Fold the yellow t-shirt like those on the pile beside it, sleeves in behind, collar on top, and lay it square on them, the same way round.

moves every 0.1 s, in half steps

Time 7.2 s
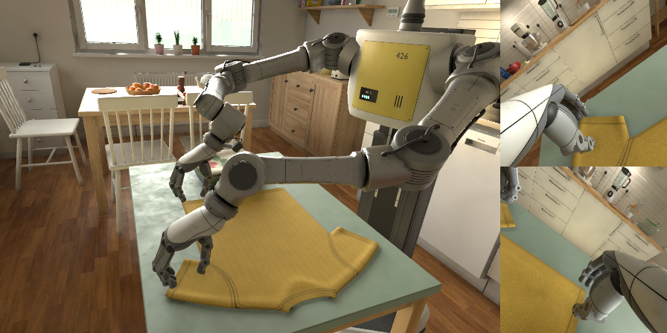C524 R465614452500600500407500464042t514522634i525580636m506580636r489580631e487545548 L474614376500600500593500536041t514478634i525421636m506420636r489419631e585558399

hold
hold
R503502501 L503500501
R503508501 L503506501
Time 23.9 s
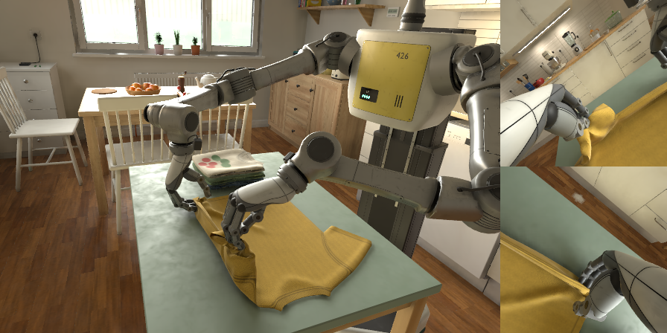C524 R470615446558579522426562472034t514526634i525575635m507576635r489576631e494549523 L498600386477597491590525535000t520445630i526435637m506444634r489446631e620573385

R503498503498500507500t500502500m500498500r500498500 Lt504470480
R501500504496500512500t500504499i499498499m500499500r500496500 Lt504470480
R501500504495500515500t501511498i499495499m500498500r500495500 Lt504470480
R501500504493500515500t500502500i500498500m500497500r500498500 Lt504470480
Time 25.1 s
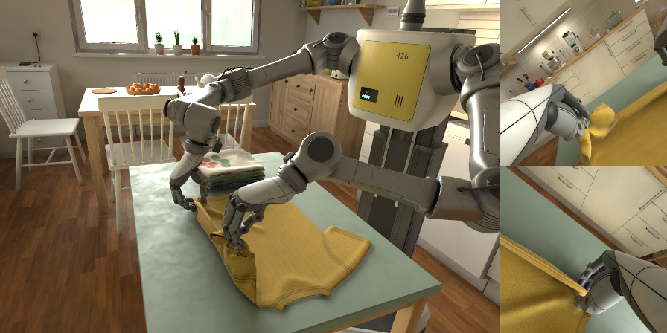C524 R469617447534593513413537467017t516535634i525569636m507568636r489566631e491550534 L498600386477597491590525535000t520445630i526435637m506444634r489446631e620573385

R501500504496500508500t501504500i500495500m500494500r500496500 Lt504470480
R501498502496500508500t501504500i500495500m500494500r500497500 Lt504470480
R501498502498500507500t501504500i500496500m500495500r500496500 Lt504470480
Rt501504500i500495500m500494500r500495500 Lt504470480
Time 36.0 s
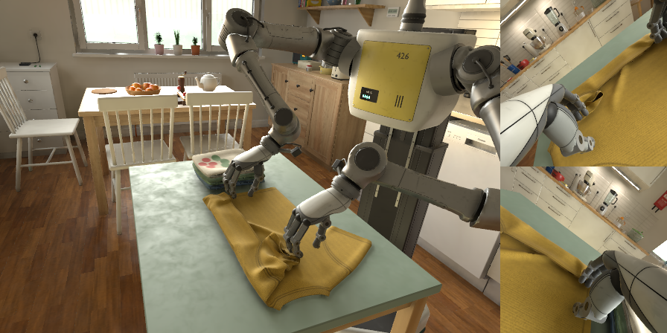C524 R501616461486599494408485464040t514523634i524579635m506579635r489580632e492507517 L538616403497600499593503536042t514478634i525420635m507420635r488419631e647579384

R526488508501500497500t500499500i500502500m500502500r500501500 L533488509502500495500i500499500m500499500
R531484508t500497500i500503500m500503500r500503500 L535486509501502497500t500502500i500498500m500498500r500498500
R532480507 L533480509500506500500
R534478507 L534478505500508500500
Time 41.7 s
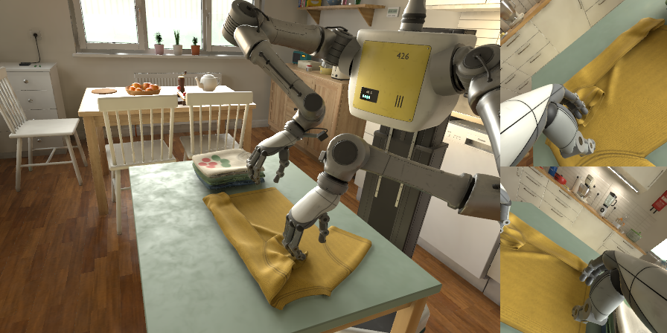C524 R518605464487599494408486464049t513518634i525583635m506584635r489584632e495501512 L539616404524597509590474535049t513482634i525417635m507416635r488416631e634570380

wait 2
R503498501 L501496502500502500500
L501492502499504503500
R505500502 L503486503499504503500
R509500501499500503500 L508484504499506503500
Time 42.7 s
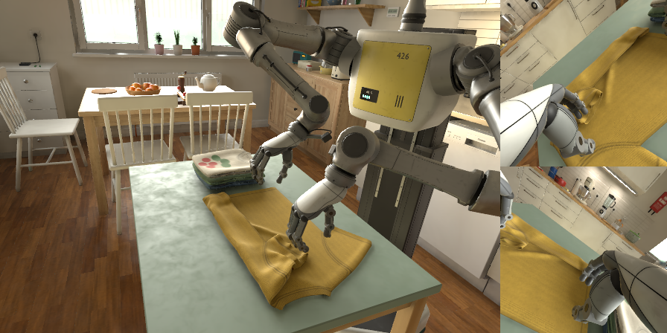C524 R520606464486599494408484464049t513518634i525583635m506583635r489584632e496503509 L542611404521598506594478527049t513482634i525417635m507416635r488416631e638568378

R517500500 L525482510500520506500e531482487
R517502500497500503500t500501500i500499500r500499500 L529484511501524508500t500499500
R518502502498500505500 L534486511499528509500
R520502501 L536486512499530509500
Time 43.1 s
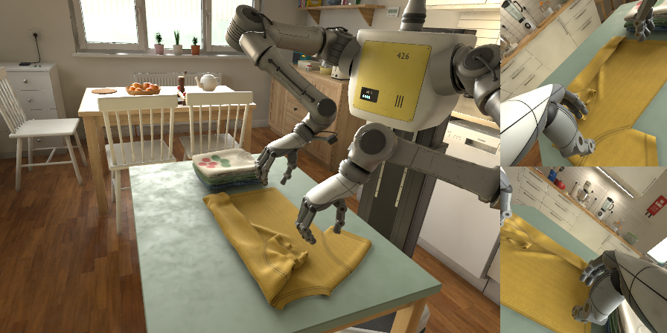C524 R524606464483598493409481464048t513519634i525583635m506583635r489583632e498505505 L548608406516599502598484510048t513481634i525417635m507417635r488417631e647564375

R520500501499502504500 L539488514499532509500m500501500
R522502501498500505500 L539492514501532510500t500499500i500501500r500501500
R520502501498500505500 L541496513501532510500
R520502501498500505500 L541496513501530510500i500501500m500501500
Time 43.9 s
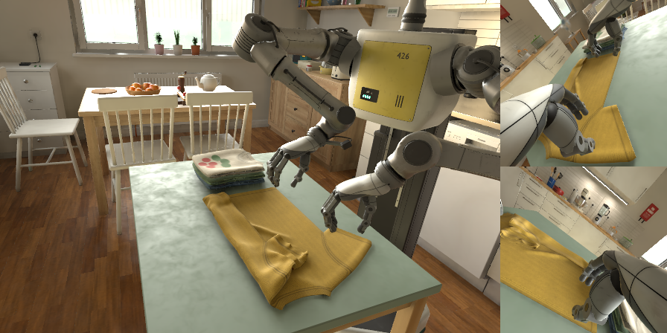C524 R532607463476597491410475465047t513519634i525582635m506583635r489583632e505510495 L563607411502600499595498468045t514480634i525419635m507419635r488418631e669555373

R520502501e527498469 L533512509504520505500
R518502502499500503500r500499500e526496472 L531514508502520506500t500499500i500501500r500501500
R516500503499500504500t500501500i500499500e528496471 L526512508503520508500
R515500501e527496473 L524514508505518507500t500499500m500501500r500501500
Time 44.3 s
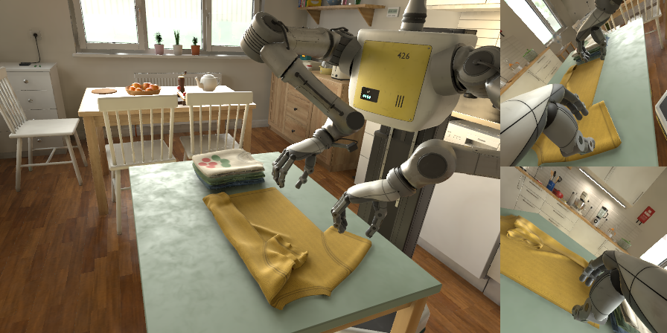C524 R535608463474596490411472465047t513519634i525582635m506582635r489582632e511509488 L569610412497600501589503455043t514479634i525420635m507420635r488419631e676551373

R513500502499500503500e520498480 L522514507504518505500
R511500502499500503500e514504486 L519514506503516503500t500499500i500501500r500501500
R510500503499502503500e509508490 L515512505503514503500
R507500502e506506494 L510508505501510504500t500499500m500501500r500501500
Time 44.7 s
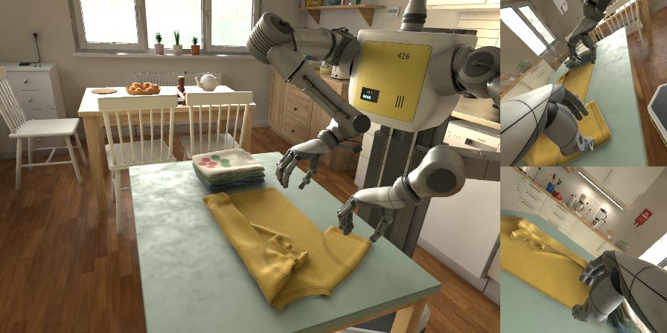C524 R538608463472595489411470466046t514520634i525581635m506582635r489582632e514510485 L573613413494600504583507445041t514478634i525421635m507421635r489420631e679548373

R505500502e505506496 L508506504501508504500t500495499i500501500
R503500503e502506499 L506504504t500499500
L503500503500502500500
L501500504
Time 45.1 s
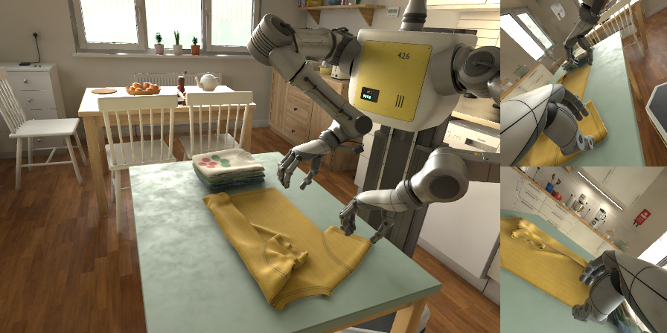C524 R538608463471595489411469466046t514520634i525581635m506582635r489582632e515511484 L574614413492600505581509442038t514476634i525422635m507422635r489421631e679547373

R501498502
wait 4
L499498504
hold
hold
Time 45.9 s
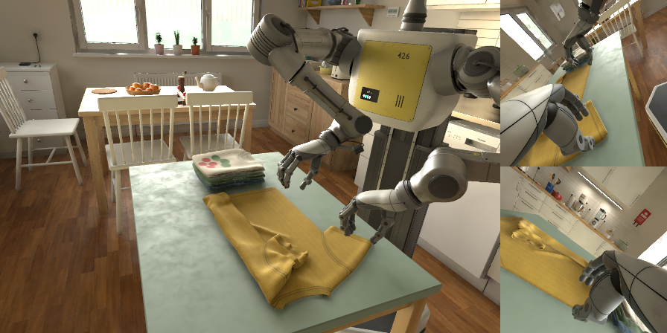C524 R538608463471595489411469466046t514520634i525581635m506582635r489582632e515511484 L574614414493600505581509441039t514477634i525422635m507422635r489421631e679547373

hold
L501500502
L503506501
L504512501
L504514501
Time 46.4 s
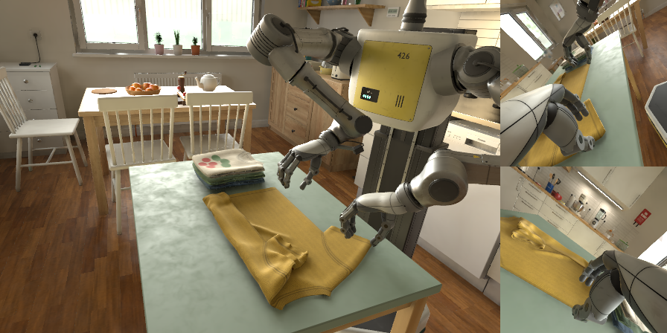C524 R538608463471595489411469466046t514520634i525581635m506582635r489582632e515511484 L574616413493600505581509441039t514477634i525422635m507422635r489421631e680547373

L504514501
L504514501
L503512501
L503506501
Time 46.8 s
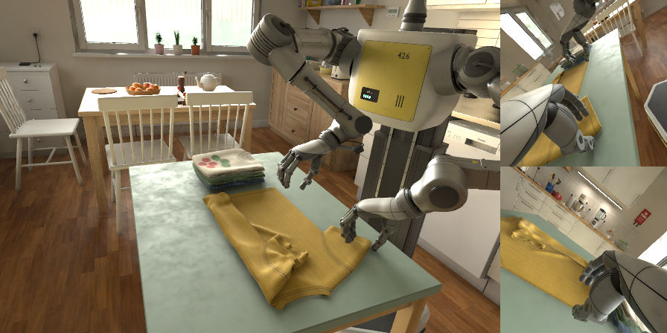C524 R538608463471595489411469466046t514520634i525581635m506582635r489582632e515511484 L575619413493600505581509441039t514477634i525422635m507422635r489421631e680549374

L501502502
L501504502
L501502502
hold
Lt500501500
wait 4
Lt500502500
hold
hold
Lt500499500i500501500m500501500r500501500
L499502503499500496500t500492499i500504499m500502499
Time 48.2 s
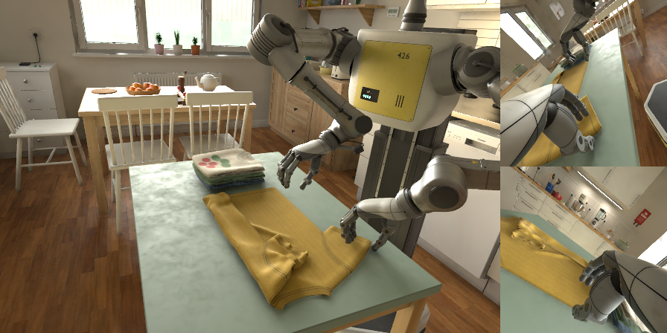C524 R538608463471595489411469466046t514520634i525581635m506582635r489582632e515511484 L575619413493600505581508441038t514477634i525422635m507422635r489421631e680549374

L497504503496500495500t501485497i499508499m500504499r500501500
L496504506496500495500t502476494i499512497m500507498r500504500
L498502505496500495500t501482495i499510498r500507500
L498500505t500486496i499509498m500507499r500508500
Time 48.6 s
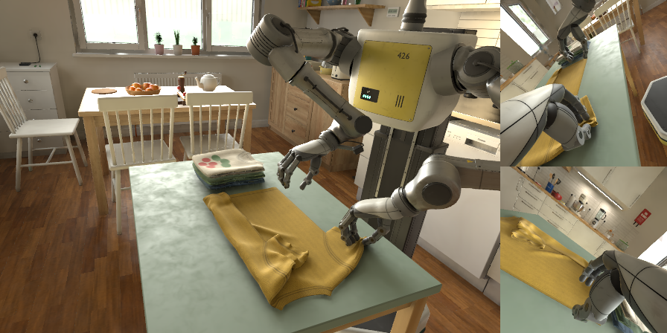C524 R538608463471595489411470466046t514520634i525581635m506582635r489582632e515511484 L575620413497600502581503441008t518455629i524434633m507429633r489426631e678551374

L498500505t499492498i500507499m500505500r500507500
L498502505499500498500t498499501i500502500
L498504505t498500501i500502500m500503500r500504500
L498504505t498503502i500500501m500502501r500504500
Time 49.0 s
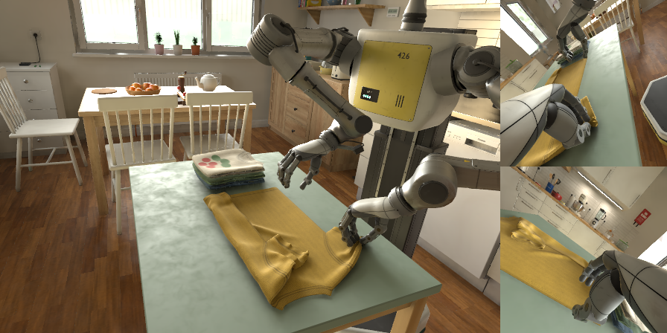C524 R538608463471595489411469466046t514520634i525581635m506582635r489582632e515511484 L574620414498600502581503441002t518454630i524438632m506434633r489433631e676551374

L498502505497500499500t498504502
L498502505t498506502i501497501m500500501r500503500
L498504505499500498500t499499500i500501500m500501500r500503500
L496504506t499499500i500500501m500500501
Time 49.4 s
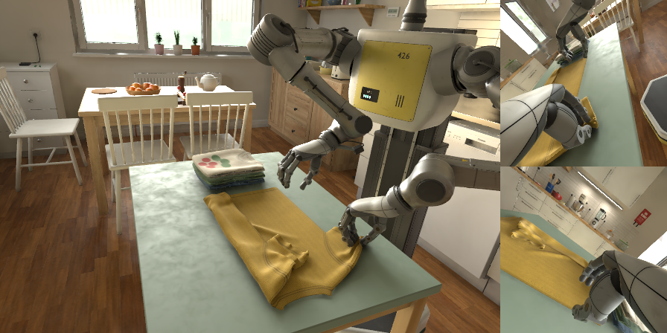C524 R538608463471595489411469466046t514520634i525581635m506582635r489582632e515511484 L573620414498600501581502441005t517458631i524438633m506436633r489436632e675552374

L496502506499500498500t500491498i500503500m500502501
Lt501483493i499507498m500504499
L498502505t501481492i499508497m500505499r500501500
L498502505t501482492i499509497r500502500
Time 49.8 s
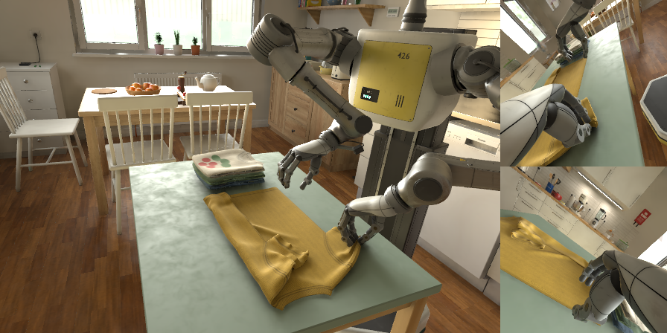C524 R538608463471595489411469466046t514520634i525581635m506582635r489582632e515511484 L573620415499600501581501441000t518455631i524440633m507439633r489438631e674553374

L496500506t501482492
L498500505499500498500t501481492i499510497m500504499r500502500
L498502505t501481492i499511496m500505498r500502500
Lt501481492
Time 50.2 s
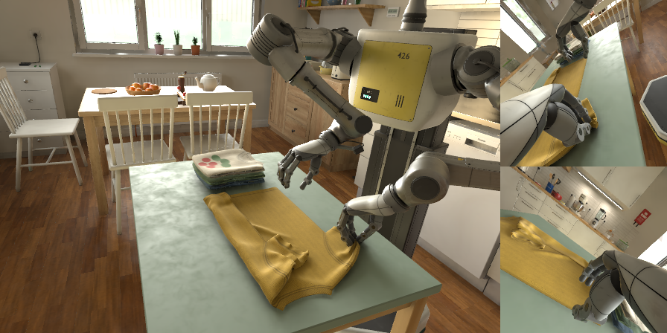C524 R538608463471595489411469466046t514520634i525581635m506582635r489582632e515511484 L572620415500600501581501441000t518454631i524440634m507439633r489440631e673553373

L499502504t501481492i498512496m499506498r500502500
Lt501481492
L499502503t501481491
L499502503t502480491i498513495m500506498r500502500
Lt502480491
Lt502480491
Lt502479491m500506498
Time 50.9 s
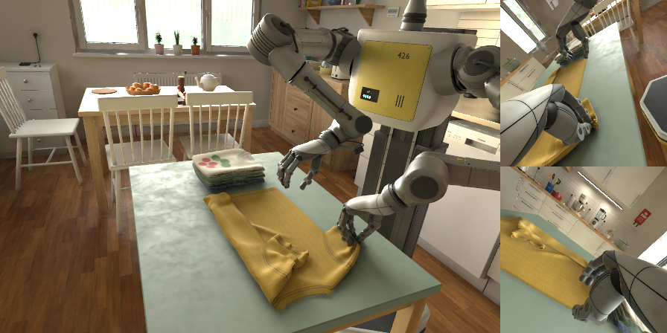C524 R538608463471595489411469466046t514520634i525581635m506582635r489582632e515511484 L572620415500600501581501441000t518454632i525441634m506441634r489443632e673553373

Lt502479491
Lt502479491i498513495r500501500
Lt502478490m499506497
Lt502478490i497514494m499507497
Lt502479490r500501500
Lt502479490
Lt502479490
Lt502479490
Lt502479490
Lt502479490
Lt502479490
Lt502479490
Lt502479490
Lt502479490
Lt502479490
L501498502t502479490
Lt502479490
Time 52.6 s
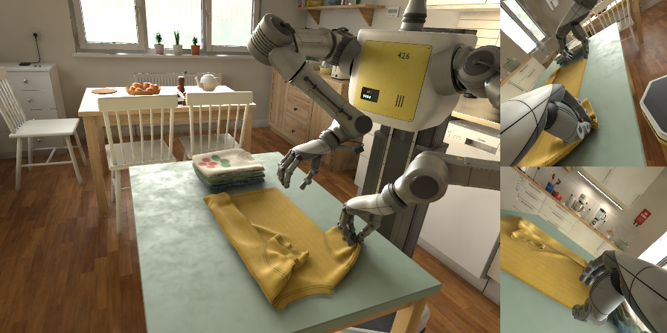C524 R538608463471595489411469466046t514520634i525581635m506582635r489582632e515511484 L572619415500600501581501441000t518452632i524441635m506443634r489445632e673553373

L500500500498498501500t502480491i498515494
L500494500498496501500t502480491
L500488500498494501500t502480491
L500482500500494500500t502479490i498515494m500506497r500501500
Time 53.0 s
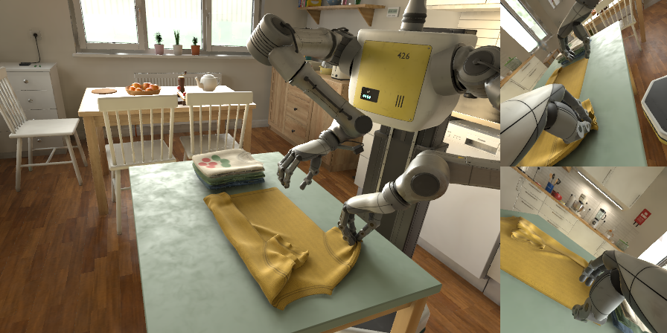C524 R538608463471595489411469466046t514520634i525581635m506582635r489582632e515511484 L572619415500600500582500443000t518451632i524442635m506443634r489445632e674553374

L497478499500494500500t501482491m500504498
L495474498498492501500t501483492
L492472496497490499500t501483492m500504499r500501500
L490472495499490498500t501483491i496516493
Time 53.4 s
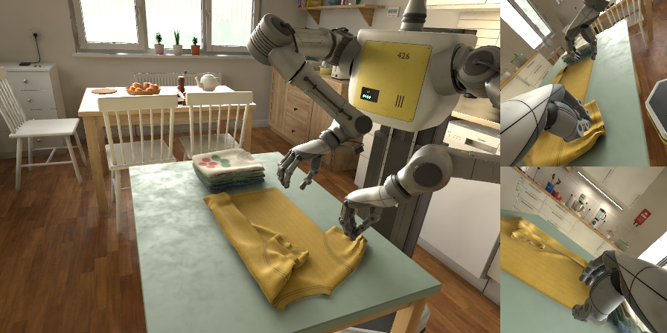C524 R538608463471595489411469466046t514520634i525581635m506582635r489582632e515511484 L571614414500600499585500448000t519448631i526441635m506446633r489446632e674552373

L491482499500492500500t501483491
Lt501482491r500498500
Lt501482491
Lt501482491
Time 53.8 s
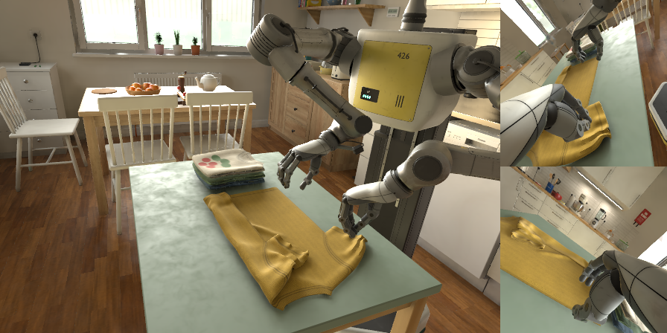C524 R538608463471595489411469466046t514520634i525581635m506582635r489582632e515511484 L570611413500600500587500451000t519448631i525441636m506447633r489445632e673552373

L501498502500498500500t503488494i498513495m500502499r500499500
Lt500499499i499507498m500498501r500498500
L499498504500494500500t498512502i500497500m501492502r500493500
L499500504500490500500i500498501m501494502r500496500
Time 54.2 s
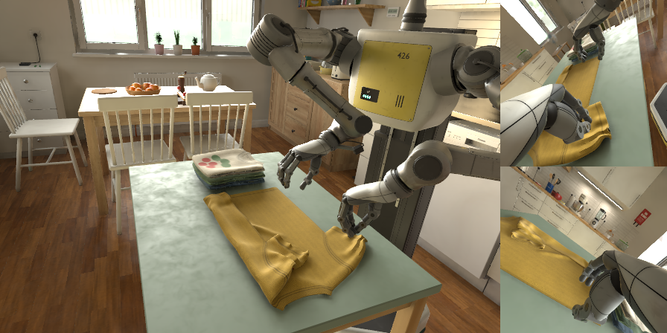C524 R538608463471595489411469466046t514520634i525581635m506582635r489582632e515511484 L569611413500600500588500453000t519451631i525441636m506445634r489442632e673552373

L499500504500486500500t498513502i500495501m500492502r500495500
L499500503498482501500t499507501m500497500
L499500503498480501500t499506501i500495500m500494500r500495500
L499502504500478500500t500502501i500499500m500498500r500498500
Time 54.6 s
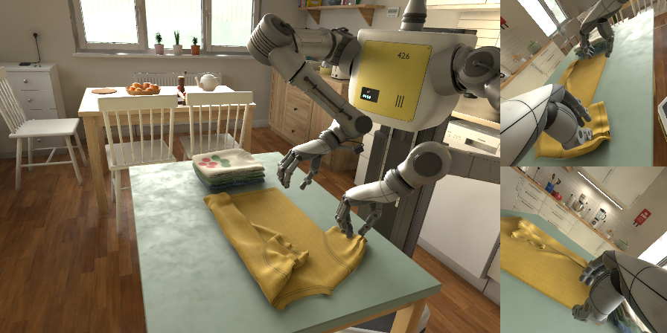C524 R538608463471595489411469466046t514520634i525581635m506582635r489582632e515511484 L569612414500600500594500466012t516464634i525435637m507436635r489436632e675557375

L499500504500476500500t499504500i500496499m500495500r500495500
L499502504500472500500t500501500i500500499m500499500r500499500
L499502503499470503500t499503500i500496499m500496500r500496500
L499502504499468503500t500500501i500499499m500498500r500498500
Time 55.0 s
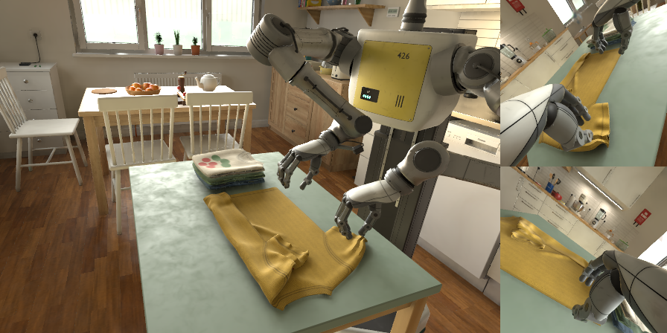C524 R538608463471595489411470466046t514520634i525581635m506582635r489582632e515511484 L569612414499600500599501486018t516467634i525433635m507433635r489433632e676564379

L498502505498468501500t499504500i499496500m500495500r500495500
L498502505498466501500t500501500i499499500m500499500r500499500
L497502503500466500500t499504500i500496500m500496500r500496500
L498502505500466500500t500501500i500499500m500499500r500499500
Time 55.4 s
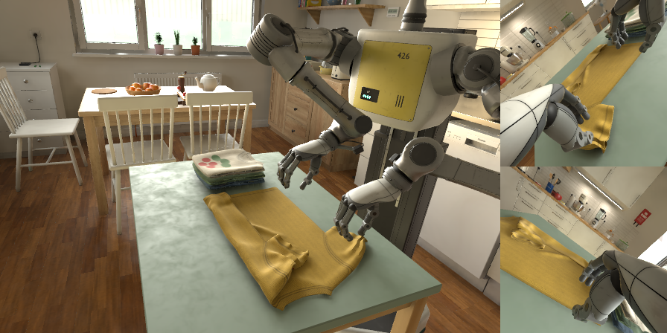C524 R538608463471595489411470466046t514520634i525581635m506582635r489582632e515511484 L568613414499600500599501511024t515469634i525430635m507429635r489429632e676574384

L498502505498464501500t499504500i500496500m500496500r500496500
L498502505498464501500t500501500i500499500m500499500r500499500
L498502505498466501500t499504500i500496500m500496500r500496500
L498502505497466499500t500501500i500499500m500499500r500499500
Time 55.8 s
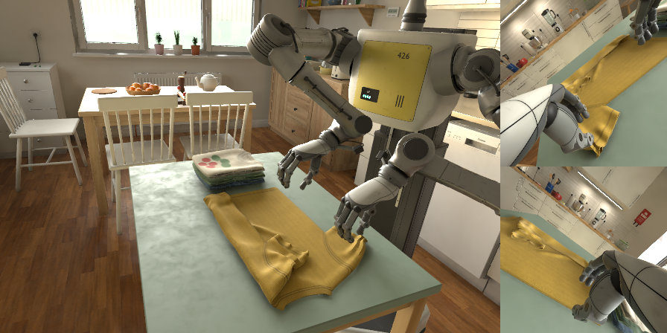C524 R538608463471595489411469466046t514520634i525581635m506582635r489582632e515511484 L568614415499600499593501536030t515472634i525426635m507426635r489426632e672584391

L498502505499466498500t499504500i500496500m500496500r500496500
L498502505500468500500t500501500i500499500m500499500r500499500
L497502503498470501500t499504500i500496500m500496500r500496500
L499500503498470501500t500501500i500499500m500499500r500499500
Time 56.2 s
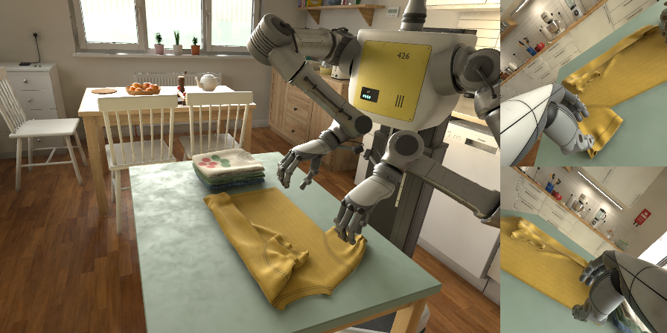C524 R538608463471595489411469466046t514520634i525581635m506582635r489582632e515511484 L567615415499600499582502557036t514475634i525423635m507423635r489423632e667592397

L499500504498472501500t499504500i500496500m500497500r500496500e471522519
L498502505499476498500t500501500i500499500m500499500r500500499
L497502503499478498500t499504500i500496500m500496500r500497500
L499500503500480500500t500501500i500500501m500499500r500499500
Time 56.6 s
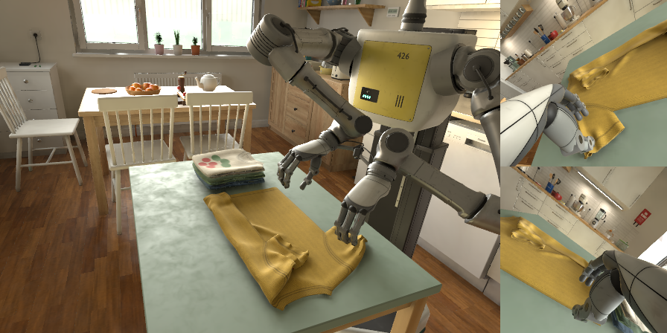C524 R538608463471595489411469466046t514520634i525581635m506582635r489582632e515511484 L567615415499600499570501571042t514478634i525420635m507420635r488420631e662596401

L499500504498482501500t499503500i500497500m500497500r500496500
L501500504498486501500t500501500i500501500m499500500r500499500
L499500503500490500500t499504500i500496500m500497500r500496500
L499498503500494500500t499506500i500493500m500494500r500494500
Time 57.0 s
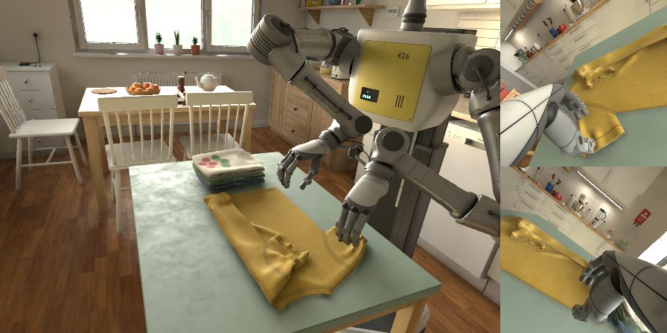C524 R538608463471595489411469466046t514520634i525581635m506582635r489582632e515511484 L566615415499600499564502577047t513481634i525418636m506418635r488417631e659599404

L499498503t499506500m500493500r500494500
hold
hold
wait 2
L501502502
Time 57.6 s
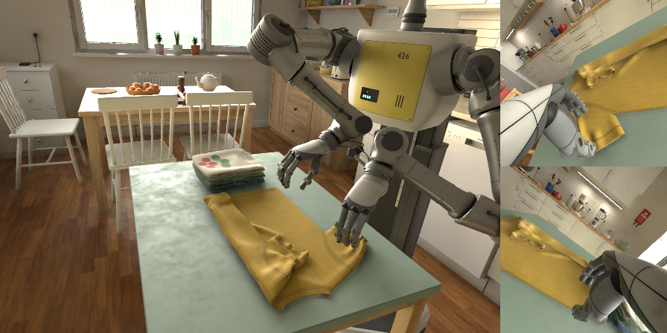C524 R538608463471595489411469466046t514520634i525581635m506582635r489582632e515511484 L566615415499600499563502578057t513486634i525412636m506412635r488412631e658599405

L501508502
L501514502
L501514502
L501514502
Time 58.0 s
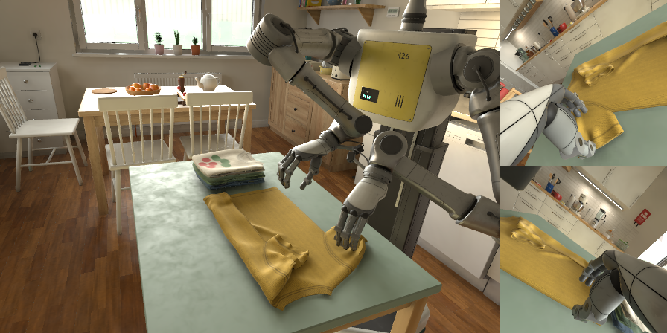C524 R538608463471595489411469466046t514520634i525581635m506582635r489582632e515511484 L566618415499600499563502578057t513486634i525412636m506412635r488412631e660600405

L501514502
L499512503
hold
hold
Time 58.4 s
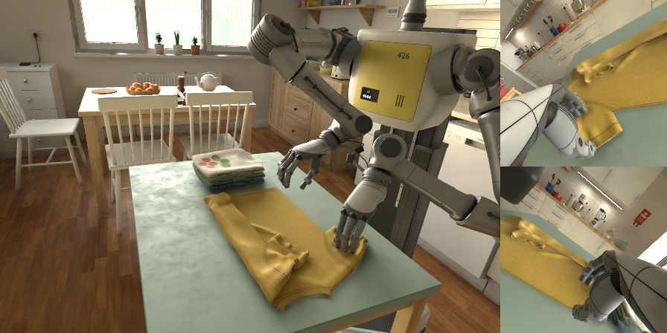C524 R538608463471595489411469466046t514520634i525581635m506582635r489582632e515511484 L566619415499600499563502578057t513486634i525413635m506412635r488412631e660600406

L501506502m501500500
L501504502
hold
L501502502
hold
Li500499500
L501504504m500500501
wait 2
Lm500501500r500501500
L501504502498500501500t500499500i500501500r500503500
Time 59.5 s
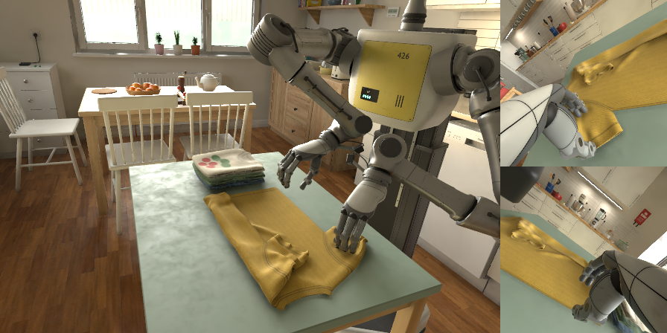C524 R538608463471595489411469466046t514520634i525581635m506582635r489582632e515511484 L566619415499600499563502578058t513486634i525412635m507412635r488413631e660600406

L498504501496500501500t501488499i500506500m500504500r500506500
L497504499t502478497i499512499m500506499
L497504499t502472495i499515498m499508498
L497502499t502476494i499514497m499510498r500505500
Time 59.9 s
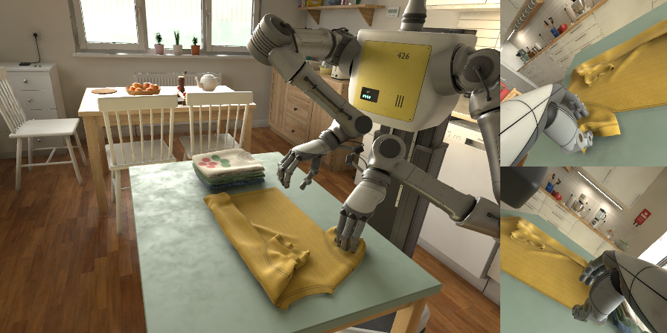C524 R538608463471595489411470466046t514520634i525581635m506582635r489582632e515511484 L566620414498600497563503578026t516464631i524425634m506420634r488418631e660600406

L497502499498498501500t500486496i500511498m500509499r500508500
L499502498t499496500i500506499m500507500r500508500
L500502500498500501500t498504503i500502501r500507500
L497504499t497507503i500499501m500501501r500503500
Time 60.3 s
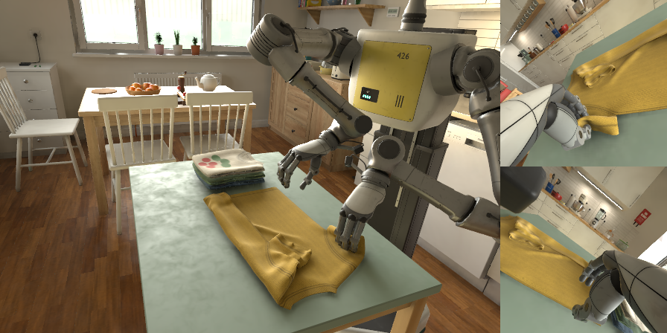C524 R538608463471595489411469466046t514520634i525581635m506582635r489582632e515511484 L565620414498600496563504578012t517459631i524433633m506428633r488427631e660600406

L497504499t497510503i501496502m500499501r501500500
L497504499500500500500t498512503i501493502m500497502r500497500
L497506499i501494502m500498502r500499500
L499506498498500501500t498511503i501494502
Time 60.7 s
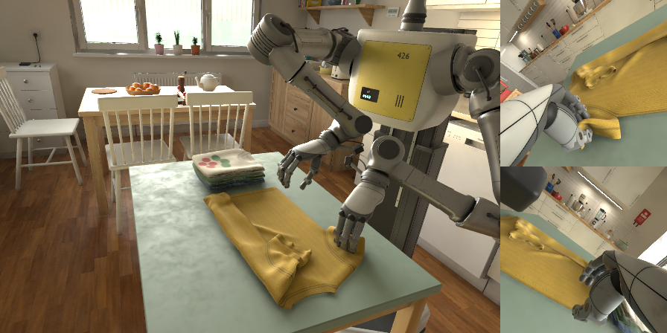C524 R538608463471595489411469466046t514520634i525581635m506582635r489582632e515511484 L564620413497600496562505578019t516464632i525429634m506428634r489426631e660600406

L499506498t498509503
L499506498t499506502i500498501r500503500
L499506498t500494499i499505499m500502499r500506500
L499506498498500501500t501484495i499511497m500506498
